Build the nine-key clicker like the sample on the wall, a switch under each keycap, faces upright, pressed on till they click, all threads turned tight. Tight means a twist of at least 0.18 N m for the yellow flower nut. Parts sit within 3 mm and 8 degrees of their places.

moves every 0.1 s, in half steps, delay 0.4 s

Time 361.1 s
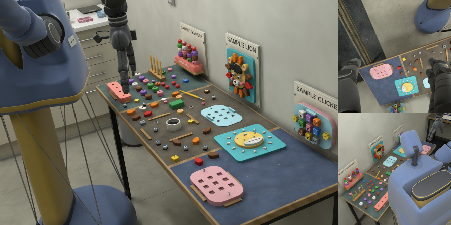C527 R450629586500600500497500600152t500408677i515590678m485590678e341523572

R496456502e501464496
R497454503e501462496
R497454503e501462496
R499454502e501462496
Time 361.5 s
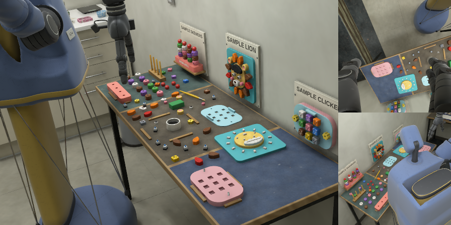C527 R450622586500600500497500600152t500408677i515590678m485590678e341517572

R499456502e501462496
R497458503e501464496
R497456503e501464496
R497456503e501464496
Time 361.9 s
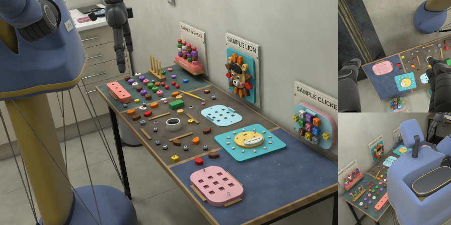C527 R449612585500600500497500600152t500408677i515590678m485590678e341507572

R497454503e501462496
R497456503e501462496
R497458503e501464496
R497464503e502468494
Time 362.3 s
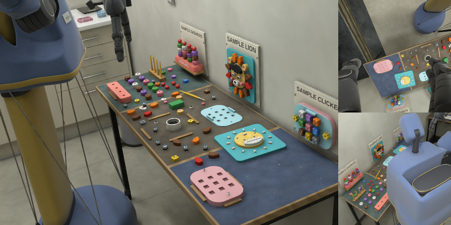C527 R450602585500600500497500600152t500408677i515590678m485590678e341496572

R497472503e503474490
R497482503e502484491
R497490503
hold
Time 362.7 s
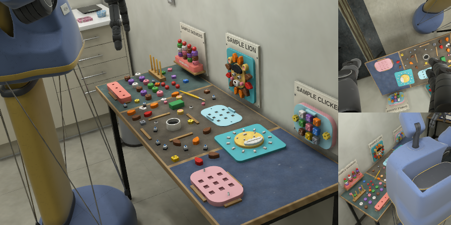C527 R450594585500600500497500600152t500408677i515590678m485590678e341487572

hold
hold
hold
B499500501
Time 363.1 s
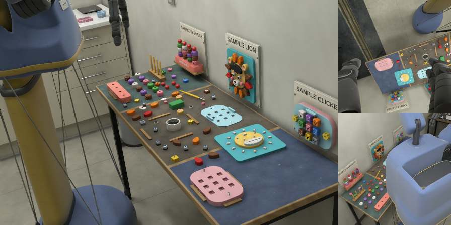C527 R450592585500600500497500600152t500408677i515590678m485590678e341484571

B496499507
B489497517
B481495529
B474493540
B468490550
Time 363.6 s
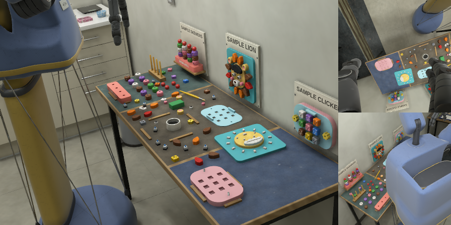C527 R450592586500600500497500600152t500408677i515590678m485590678e342484571

B463488559
B459487566
B455486571
B453485574
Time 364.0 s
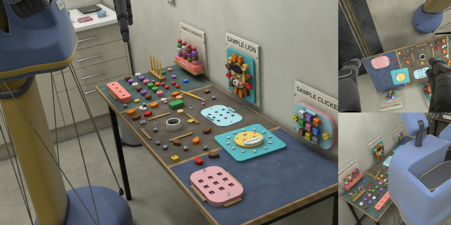C527 R455591595500600500487500599152t500408677i515590678m485590678e350484569

B452484577
B452485576
B453485575
B456486571
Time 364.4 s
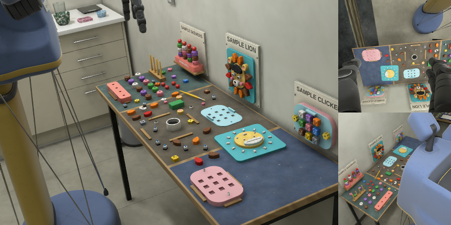C527 R463592616500600500466500594152t500408677i515590678m485590678e367484569

B459487564
B463489557
B470491548
B476493538
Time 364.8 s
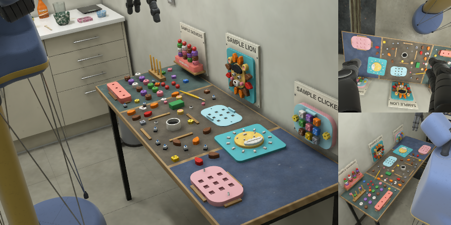C527 R467591640500600500446500584152t500408677i515590678m485590678e384484572

B483495527
B490497516
hold
hold
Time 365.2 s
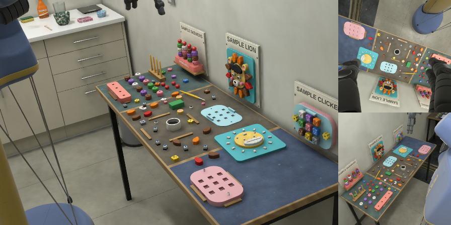C527 R466591657500600500433500574152t500408677i515590678m485590678e395484577

hold
hold
hold
hold
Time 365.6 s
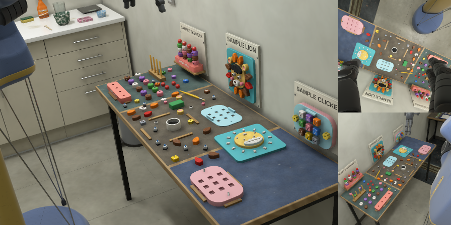C527 R466591661500600500430500571152t500408677i515590678m485590678e396484577

R498500499
R508508499502502501500e512506502
R524518496505504504500e517508504
R542530490506506505500e523512506
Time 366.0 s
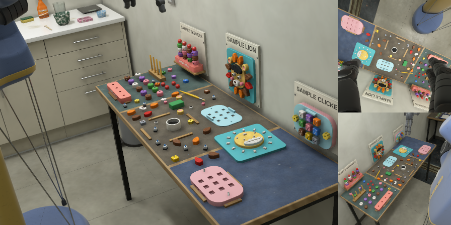C527 R466592662500600500430500571152t500408677i515590678m485590678e396484577

R555544480508508506500e531516510
R568558470509512508500e538518510
R581568455509514508500e542522511
R587578437509514505500e544526512
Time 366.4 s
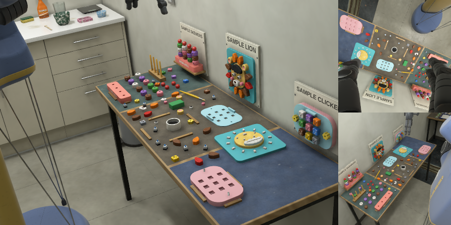C527 R469594661499600502431498572152t500408677i515590678m485590678e398485578

R594588416507516501500e546528514
R593594395504518498500e548530513
R589596374501518498500e548534513
R582592355498516496500e547536512
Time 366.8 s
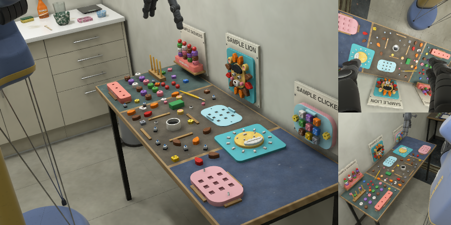C527 R487609653491599509439487578152t500408677i515590678m485590678e408489582

R573586340493514492500e544536510
R561576333492512491500e541536510
R547562334489510491500e538534510
R535548340488508490500e535534508
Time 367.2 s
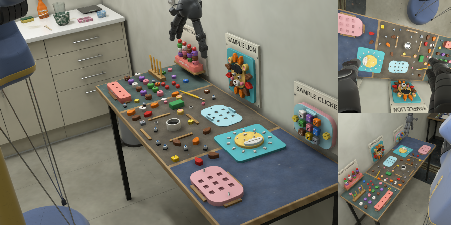C527 R506628633490599513448484584152t500408677i515590678m485590678e416493585

R526534356486506491500e532532505
R517522377488504493500e529530506
R508512404489502494500e523526503
R503506433491502495500e519524502
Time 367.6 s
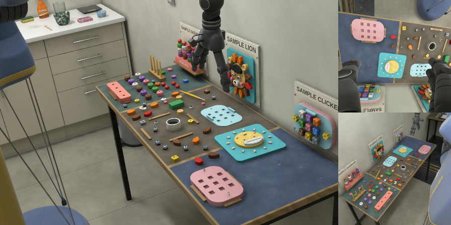C527 R521647593495599509456490589152t500408677i515590678m485590678e425501588

R501500464e516520503
R497498487497500497500
hold
hold
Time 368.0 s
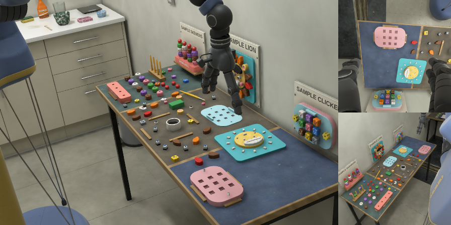C527 R526653568499600502458498591152t500408677i515590678m485590678e428504589

hold
R497496500
R496494502
R493492502
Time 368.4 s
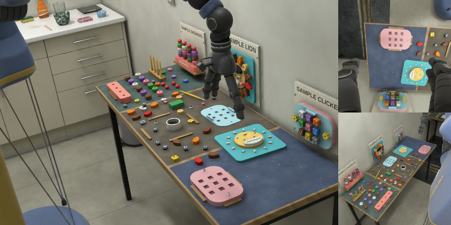C527 R526653565500600500458500591152t500408677i515590678m485590678e428504589

hold
hold
hold
R496500505500498500500t500503500i500497500m500497500
R492506509500496500500t500512500i500489500m500489500
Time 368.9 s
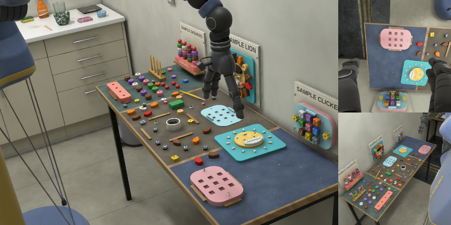C527 R526653565500600500458500591152t500408677i515590678m485590678e428503589

R486514517500494500500i500489500m500489500
R483520525500492500500t500510499i500490499m500490499
R480522528500490500500t500508499i500490499m500490499
R479522529500490500500t500507500i500489500m500489500
R480522528500490500500t500506500i500488500m500488500
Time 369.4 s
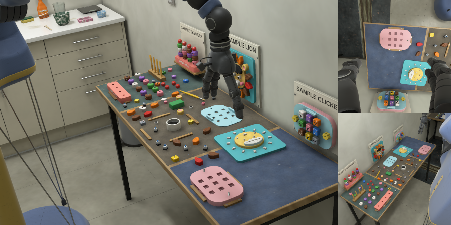C527 R525654566500600500457500590149t500413677i515585679m485585679e428503589

R480524528501490498500t500506500i500488500m500488500
R483524527501490498500t500507500i500488500m500488500
R480524528500490500500t500508500i500488500m500488500
R480522528500490500500t500508500i500488500m500488500
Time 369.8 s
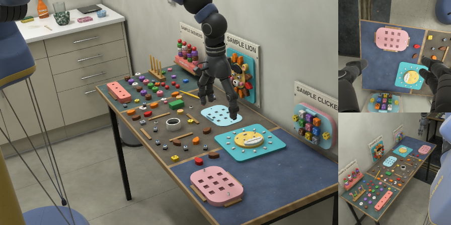C527 R521660573500600500450500587119t500427677i515569678m485569678e429504590

R482522529500490500500t500509500i500488500m500488500
R482522529500490500500t500509500i500488500m500488500
R480524528502490501500t500510500i500488500m500488500
R481524526502490501500t500509500i500488500m500488500e517520504
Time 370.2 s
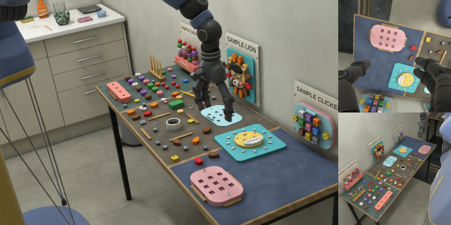C527 R518666578500600500443500582095t500436677i515554678m485554678e430504590

R481524526501490498500t500511500i500488500m500488500e518518507
R480522528501490498500t500512500i500488500m500488500e516518503
R480522528500490500500t500512500i500488500m500488500e516522500
R482522529500490500500t500512500i500490500m500490500
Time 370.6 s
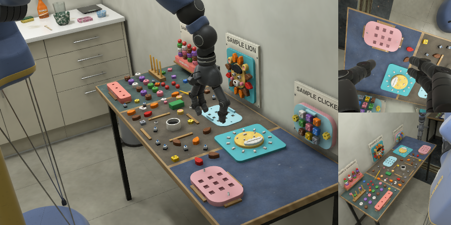C527 R515671584500600500438500578073t500446677i515541678m485541678e431506590

R482524529500490500500t500512500i500495500m500495500
R481522526500490500500t500512500i500496500m500496500
R480524528500490500500t500509500i500499500m500499500
R480522528501490498500t500508497i500491497m500491497
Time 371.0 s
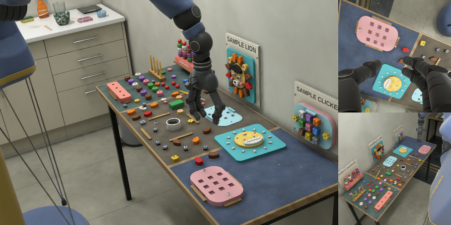C527 R511678591500600500431500572041t500461677i515525678m485525678e433507592

R481522526501490498500t500503500i500499500m500499500
R480524528500490500500t500508498i500495499m500495499
R482524529500490500500t500517494i500489496m500489496
R482524529500490500500t500501500i500501500m500501500
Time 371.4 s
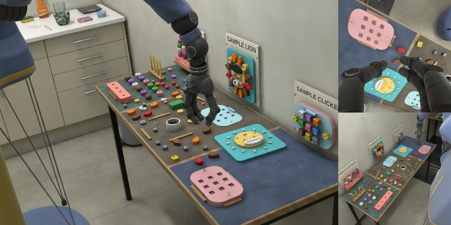C527 R508683596499600500426500568024t500474677i515520678m485520678e435509593

R481522526500490500500t500494503i500507502m500507502e518524507
R483522527500490500500i500509503m500509503e518524507
R483522527501490498500e516526503
R480522528501490498500
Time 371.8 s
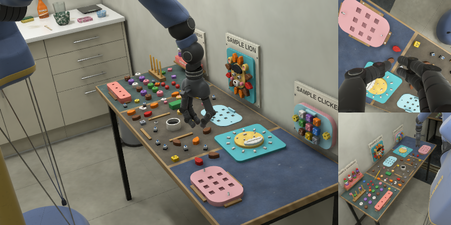C527 R504690603500600500421500561000t500488672i515511675m485511675e438513593

R480524528500490500500
R480524528500490500500
R482524529500490500500
R480524528500490500500
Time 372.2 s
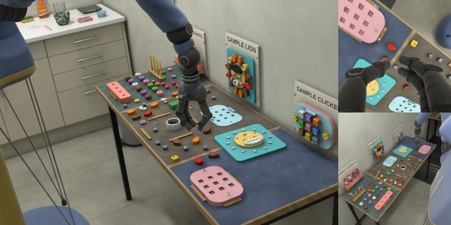C527 R501695608500600500417500555017t500479676i515519678m485519678e440515595

R483522527501490498500
R481522526500490500500
R481522526500490500500
R481518526500490500500
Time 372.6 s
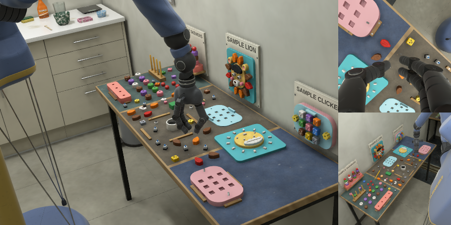C527 R497701614500600500413500549018t500479677i515519678m485519678e442519595

R483514525500490500500
R488512518501494498500e512522502
R491512511
R495506503500498500500
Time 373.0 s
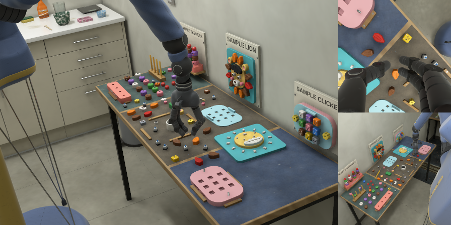C527 R494707620500600499409500542018t500479677i515519678m485519678e445523596

hold
hold
hold
hold
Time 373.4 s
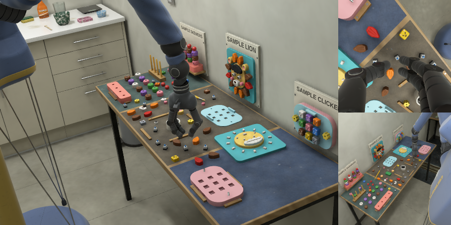C527 R492711625500600500407500537018t500479677i515519678m485519678e447526597

Re496522479
Re489528463
Re489532463
Re489532463
Re489534463
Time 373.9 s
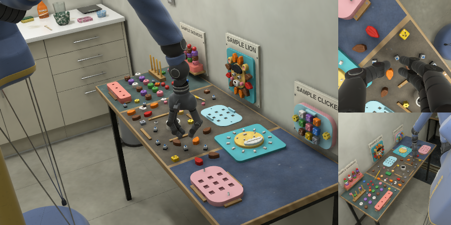C527 R492711624500600500407500537018t500479677i515519678m485519678e446527595

Re488534464
Re488536464
Re488534467
Re488536467
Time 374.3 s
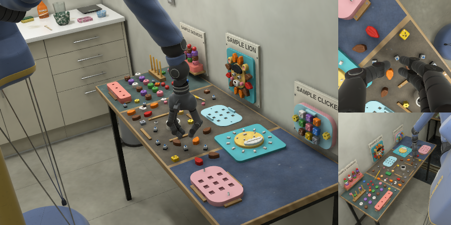C527 R492711624500600500407500537018t500479677i515519678m485519678e444531589

R497498500e490536471
Re492532475
Re490534474
Re489536473
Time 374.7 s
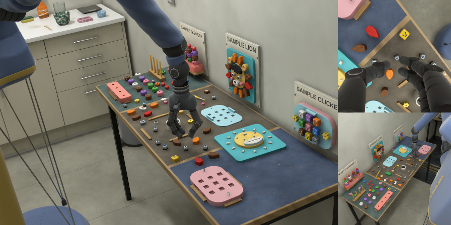C527 R492711624500600500407500537018t500479677i515519678m485519678e440537580

Re489536473
Re490534477
Re492532481
R496498502500500500500e494528485
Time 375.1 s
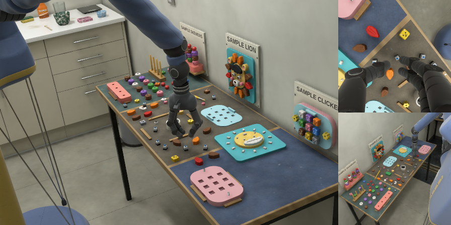C527 R492711624500600500407500537018t500479677i515519678m485519678e438541576

R497496500e494530485
R499496502e494530485
Re494530485
Re493532484
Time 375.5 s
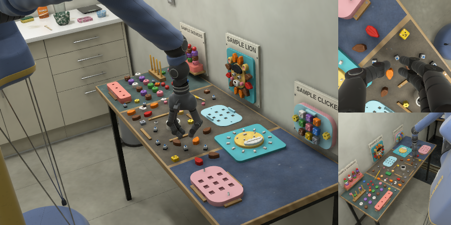C527 R492711624500600500407500537018t500479677i515519678m485519678e436546572

hold
Re494524488
hold
Re496524492
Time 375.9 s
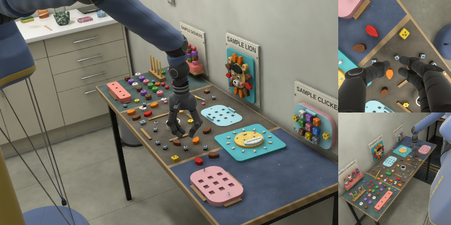C527 R492711624500600500407500537018t500479677i515519678m485519678e433551567

Re496526492
Re496524492
Re496524492
hold
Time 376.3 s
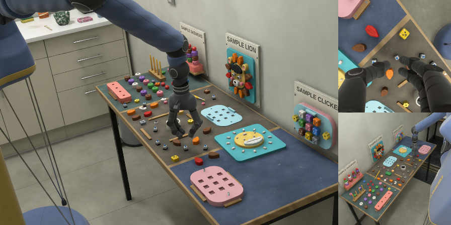C527 R492711624500600500407500537018t500479677i515519678m485519678e432554565

Re496524492
hold
Re500518497
Re500520497
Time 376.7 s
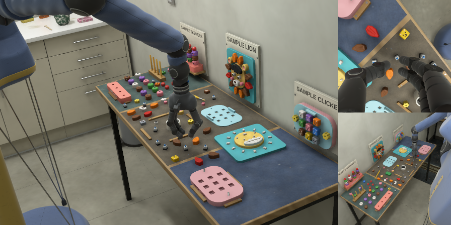C527 R492711624500600500407500537018t500479677i515519678m485519678e430557564

hold
Re498518496
hold
Re498520496
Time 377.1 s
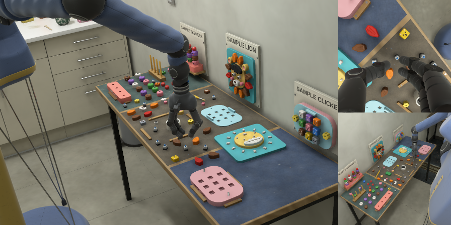C527 R492711624500600500407500537018t500479677i515519678m485519678e430559562

hold
Re498520496
hold
R497496503
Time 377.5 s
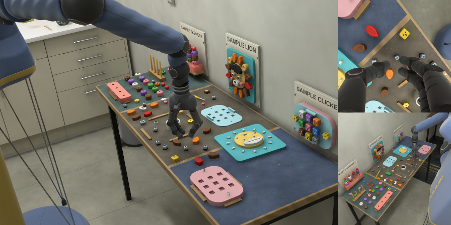C527 R492711624500600500407500537018t500479677i515519678m485519678e428563561

Re498514496
hold
Re498516496
hold
